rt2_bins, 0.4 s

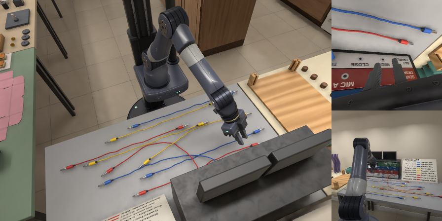R 658 181 107, 48 31 -82, -54 84 0, 26. Base. Camera 927 -212 886, -56 16 -82, 36 93 -6

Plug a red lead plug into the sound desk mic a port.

0 132 151 116 128 127 184 195 128 128 128
